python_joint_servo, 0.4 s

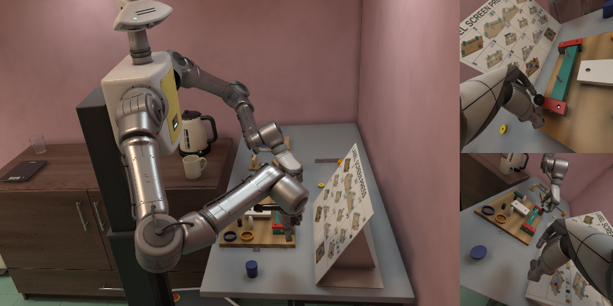R joints 12 63 -24 123 87 -67 -43, 464 -297 152, 0 0 -100, 13 99 0, 17, tips 16 27 122, 17 75 123, 7 47 80, -11 43 71. L joints 39 47 -78 117 24 -49 42, 501 75 65, -2 1 -100, -65 76 2, 17, tips 16 -27 123, 17 -74 124, 7 -47 80, -11 -44 71. Torso joints 909. Base. Camera 400 -1259 922, -7 89 -45, 99 3 -11
right.servo_j([0.212, 1.103, -0.411, 2.145, 1.517, -1.171, -0.748])
right.gripper.move(0.017)
right.move_thumb(0.016, 0.027, 0.122)
right.move_index(0.017, 0.075, 0.123)
right.move_middle(0.007, 0.047, 0.080)
right.move_ring(-0.011, 0.043, 0.071)
left.servo_j([0.679, 0.816, -1.361, 2.045, 0.416, -0.848, 0.732])
left.gripper.move(0.017)
left.move_thumb(0.016, -0.027, 0.123)
left.move_index(0.017, -0.074, 0.124)
left.move_middle(0.007, -0.047, 0.080)
left.move_ring(-0.011, -0.044, 0.071)
torso.move(0.909)
base.move(0.000, 0.000, 0.000)

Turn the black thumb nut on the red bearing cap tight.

right.servo_j([0.215, 1.102, -0.412, 2.142, 1.517, -1.173, -0.748])
right.move_thumb(0.016, 0.028, 0.122)
left.servo_j([0.423, 0.498, -1.168, 2.005, -0.062, -1.547, 1.383])
